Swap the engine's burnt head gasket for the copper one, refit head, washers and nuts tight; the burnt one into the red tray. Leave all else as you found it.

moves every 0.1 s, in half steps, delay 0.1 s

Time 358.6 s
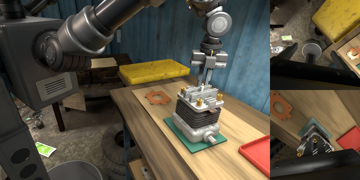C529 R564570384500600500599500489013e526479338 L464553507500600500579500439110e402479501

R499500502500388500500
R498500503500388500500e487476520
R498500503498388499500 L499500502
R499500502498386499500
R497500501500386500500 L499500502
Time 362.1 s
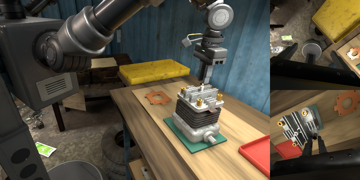C529 R564565384500600500487500599019e525478337 L464553507500600500580500439110e401479500

R498500499500610500500e505508496
R500500500500612500500e499498502
R500500500500614500500e496494502
R497500501500614500500
R498498499500612500500e499496502
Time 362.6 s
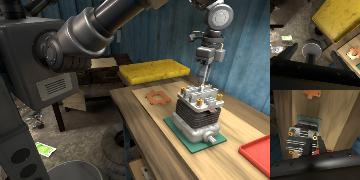C529 R564565384500600500577500564019e526480337 L464553507500600500580500439110e401479500

R500500500500614500500
R500500500500614500500
R500500500500614500500e499498502
R500498500500612500500
R499498502500612500500e497498501
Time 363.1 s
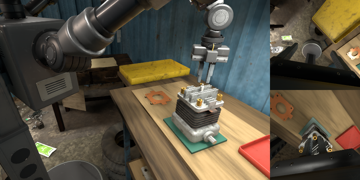C529 R565565384500600500595500469019e526480337 L464553507500600500580500439110e401479501

R499500502500612500500e497496501
R500500500500612500500
R498500499500612500500
R500504500501606498500
R500518500501568498500
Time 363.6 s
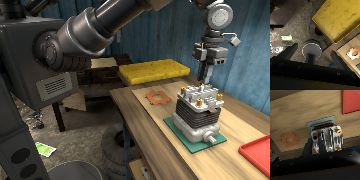C529 R564565384500600500526500403019e527481336 L464553507500600500580500439110e401479501

R500532500500528500500
R498526499 L500500500
hold
R500500500
R500498500500500500481
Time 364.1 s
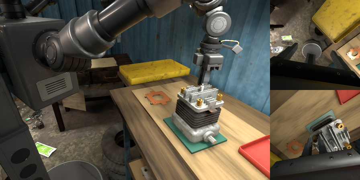C529 R564570384500600499505499400019e529485335 L464553507500600500580500439110e402479501

hold
hold
hold
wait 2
R500500500500454500500
R500500500500410500500
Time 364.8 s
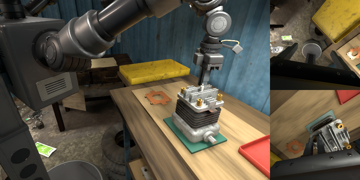C529 R564570384500600499505499400013e529485335 L464553507500600500580500439110e402479501

R500500500500390500500e488480507
R499500502500388500500
R499500502500386500500
R499500502500386500500
R499500502500386500500
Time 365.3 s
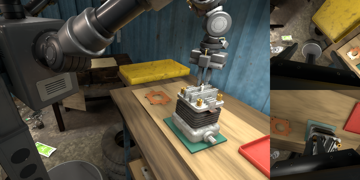C529 R564570384500600500582500442013e527481337 L464553507500600500580500439110e402479500

R499500502500386500500
R499500502500388500500
R499500502500388500500
R499500502498388499500
R499500502498386499500e487476520
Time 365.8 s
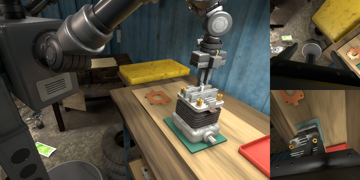C529 R564570384500600500593500538013e524476340 L464553507500600500579500439110e402479500

R499500502500386500500
R499500502500388500500
R499500502500386500500e496494507
R497500501500388500500
R497500501500388500500e501502498
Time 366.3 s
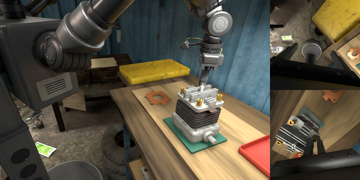C529 R564570384500600500517500599013e522472344 L464553507500600500580500439110e402479500

R497500501500388500500e504504498
R499500502500388500500e502500501
R499500502498386499500e503502499
R499500502498388499500
R499500502500388500500e501504498
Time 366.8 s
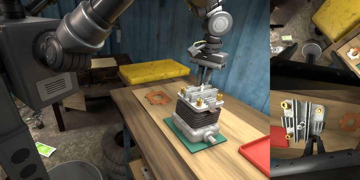C529 R564570384500600500426500567013e522472344 L464553507500600500580500439110e402479501

R497500501500386500500
R498500499500388500500e501502498
R500500500499388502500e504504498
R500500500500394500510
R500500500500432500506
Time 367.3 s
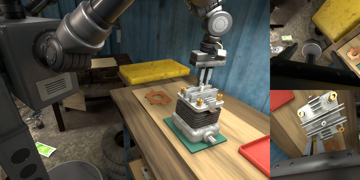C529 R564570384500600500404500473013e522472344 L464553507500600500580500439110e402479500

R500500500500472500500
hold
R500496500
R498482499e497500493
R498468499500508500500e497500486
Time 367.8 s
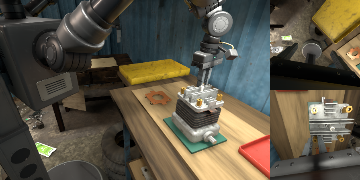C529 R564569384500600500416500445019e521471344 L464553507500600500580500439110e402479500

R500474500500544500500e502508485
R499488502500586500500e509514487
R499500502500608500500e513518487
R500500500500612500500
R501502498500614500500
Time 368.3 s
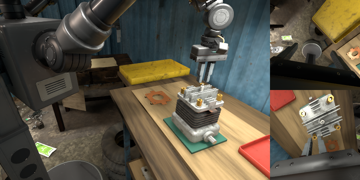C529 R564565384500600500400500492019e522473340 L464553507500600500580500439110e402479500

R500500500500612500500
R499500502500612500500
R500500500500614500500
R500500500500612500500
R498500499500612500500
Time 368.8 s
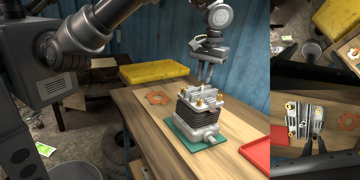C529 R564565384500600500441500581019e525478338 L464553507500600500580500439110e402479501

R498500499500614500500
R500500500500612500500e503506499
R500500500500612500500
R499498502500612500500e494490506
R499498502500612500500
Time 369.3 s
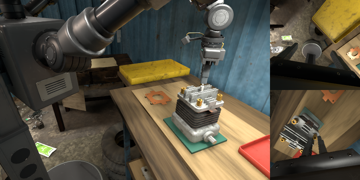C529 R564565384500600500536500593019e526481336 L464553507500600500580500439110e402479500

R498498499500612500500
R498500499500614500500e500500500
R500500500500614500500
R500500500500614500500e503504499
R500500500500612500500e497496501
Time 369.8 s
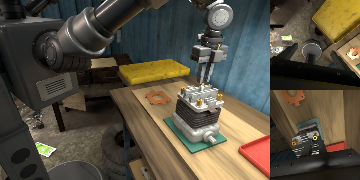C529 R564565384500600500598500519019e526480337 L464553507500600500580500439110e402479500

R500500500500614500500
R499498502500612500500e500500500
R500500500500612500500e497496501
R500500500501612498500
R498500499501614498500
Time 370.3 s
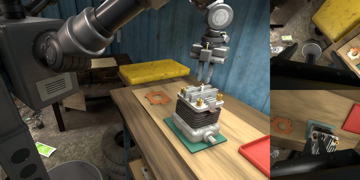C529 R564565384500600500569500428019e526480337 L464553507500600500580500439110e402479500

R498502499500606500500
R500516500502568501500
R499530502502526501500
R500526500
R500512500500500500500
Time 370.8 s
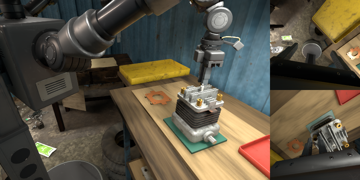C529 R564568384500600500505500400019e528484335 L464553507500600500580500439110e402479500

hold
R498498499500500500481
hold
hold
hold
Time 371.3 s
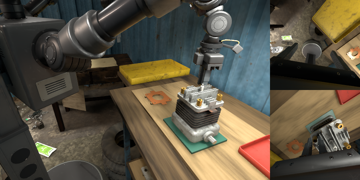C529 R564569384500600500505500400017e529485335 L464553507500600500580500439110e402479500

hold
hold
R500500500500456500500
R500500500498410499500
R500500500498388499500
R500500500500388500500
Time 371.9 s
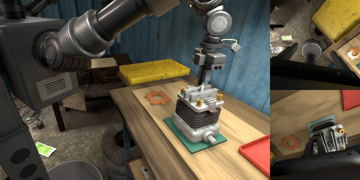C529 R564569384500600500535500406013e528484336 L464553507500600500580500439110e402479500

R499500502500386500500e488476511
R499500502500386500500
R499500502500386500500
R499500502500388500500
R499500502500388500500
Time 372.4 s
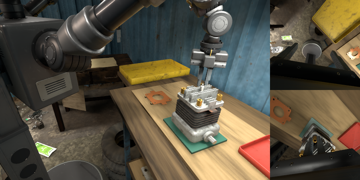C529 R564569384500600500598500479013e526478338 L464553507500600500579500439110e402479501

R499500502500388500500
R499500502500386500500
R499500502500386500500
R499500502500388500500
R499500502500388500500
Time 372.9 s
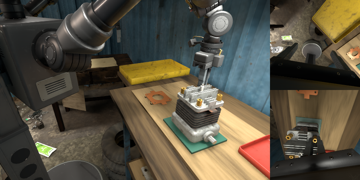C529 R564569384500600500570500572013e523474342 L464553507500600500580500439110e402479501

R499500502500388500500e494492506
R497500501500386500500
R497500501500386500500e499500497
R497500501500388500500e502502497
R497500501500388500500e501502498
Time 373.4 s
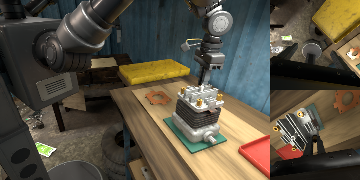C529 R564569384500600500477500597013e522471344 L464553507500600500580500439110e402479500

R499500502500386500500e501502498
R499500502500388500500
R499500502500386500500e502504497
R500500500500386500500
R500500500500386500500e500504496
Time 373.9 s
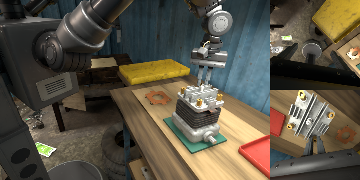C529 R564569384500600500406500533013e522471344 L464553507500600500580500439110e402479500

R500500500500388500500e502502497
R500500500500396500510
R500500500500434500506
R500500500500472500500
hold
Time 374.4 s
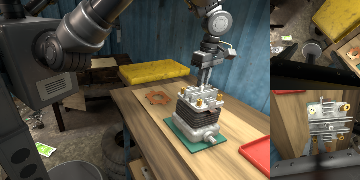C529 R564569384500600500415500447019e521471344 L464553507500600500580500439110e402479501

R500496500
R498482499e498502492
R498470499500508500500e498504485
R500476500500546500500e502510485
R500490500500586500500
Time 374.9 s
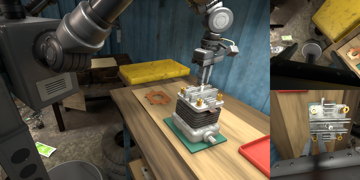C529 R564566384500600500415500447019e521471343 L464553507500600500580500439110e402479500

R499500502500608500500
R500502500500614500500
R500502500500612500500
R500500500500612500500
R499498502500612500500
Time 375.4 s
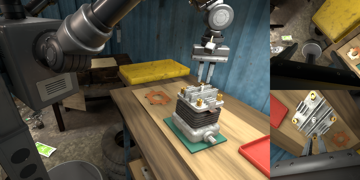C529 R564565384500600500405500533019e523475339 L464553507500600500580500439110e402479500

R498500499500614500500
R498500499500614500500
R500500500500612500500
R500500500500612500500
R499500502500612500500e504506498
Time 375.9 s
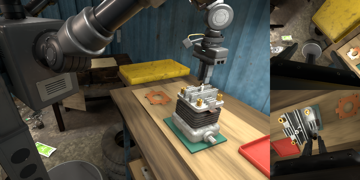C529 R564565384500600500477500597019e526480337 L464553507500600500580500439110e402479500

R500500500500612500500
R500498500500614500500e497490505
R500500500500612500500
R497498501500612500500
R497500501500612500500e497498501
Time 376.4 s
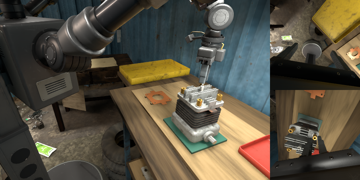C529 R565565384500600500570500571019e526480337 L464553507500600500579500439110e402479501

R500500500500612500500
R500500500500612500500e499498502
R500500500500612500500e496494502
R500498500500614500500
R500498500500614500500e502504497
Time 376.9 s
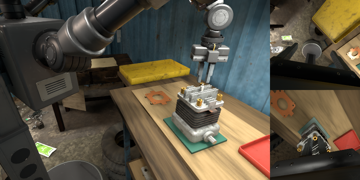C529 R564565384500600500598500480019e526480337 L464553507500600500580500439110e402479500

R500500500500612500500e498498499
R500500500500612500500
R497500501500614500500
R497502501500606500500
R500516500500566500500
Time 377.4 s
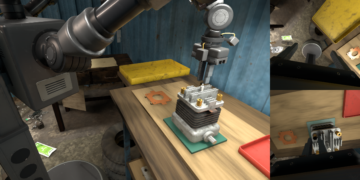C529 R564565384500600500534500406019e527481336 L464553507500600500580500439110e402479500

R500528500501528498500
R500524500
hold
hold
R498498499500498500481
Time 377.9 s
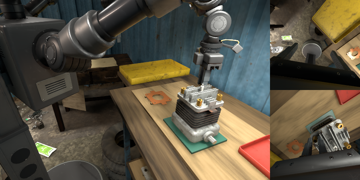C529 R564569384501600500505500400019e529485335 L464553507500600500580500439110e402479500

hold
hold
hold
hold
hold
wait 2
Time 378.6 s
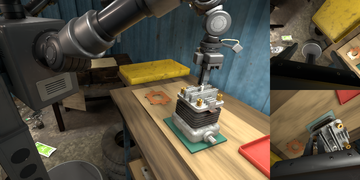C529 R564569384501600500506500400013e529485335 L464553507500600500580500439110e402479500

R502502501
hold
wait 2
R502502501500456500500
R502502501500412500500
R502500501500388500500
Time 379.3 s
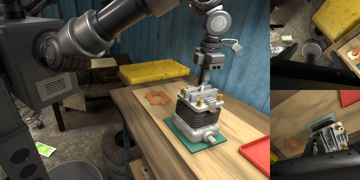C529 R564569384500600500525500403013e528484335 L464553507500600500579500439110e402479500

R502500501500386500500
R502502501500388500500
R502502501498388499500e489476514
R502502501498386499500
R500502500500386500500
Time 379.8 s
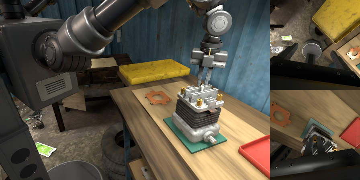C529 R564569384500600500595500469013e526480337 L464553507500600500580500439110e402479500

R500500500500386500500
R500500500498386499500
R499500502498388499500
R499500502500386500500
R499500502500388500500
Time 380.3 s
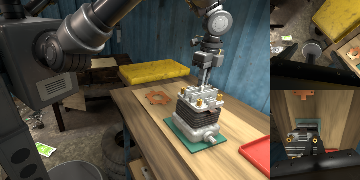C529 R565569384500600500577500564013e524475341 L464553507500600500580500439110e402479500

R499500502500386500500
R499500502500388500500e495492508
R499502502500388500500
R500502500500386500500e500500500
R498502499500386500500e501502498
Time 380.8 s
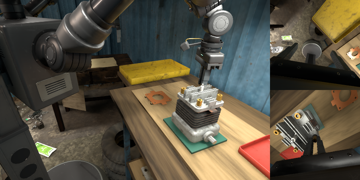C529 R565569384500600500487500599013e522472344 L464553507500600500579500439110e402479500

R498500499500388500500e500500500
R498500499500388500500e501502498
R500500500498388499500
R500498500500386500500e502502497
R500496500500388500500
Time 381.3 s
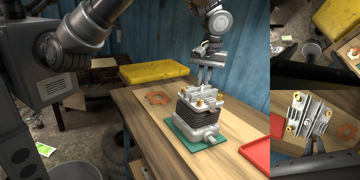C529 R564569384500600500409500542013e521471344 L464553507500600500580500439110e402479500

R500496500500388500500e502504494
R500494500500386500500
R500494500500394500500e498498499
R500496500498432499500
R500498500498474499500
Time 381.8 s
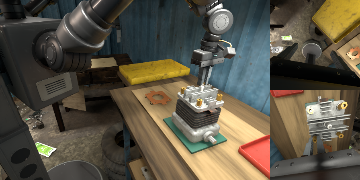C529 R564568384500600500413500450013e521471344 L464553507500600500580500439110e402479500

hold
hold
R500486500
R499474502500504500500e498502489
R494478520501522498500e508512491
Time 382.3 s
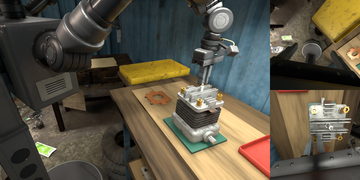C529 R565566384500600500416500446013e521470344 L464553507500600500580500439110e402479501

R488492542500544500500e515514510
R482502569500572500500
R479508589500594500500
R478518590500606500500
R479532577502610501500
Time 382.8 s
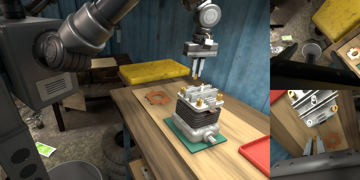C529 R561566399500600499400500500013e524473350 L464553507500600500580500439110e402479500

R484550559503612499500
R490568541503614499500
R494586525503614499500
R497598512500612500500
R498604506500610500500
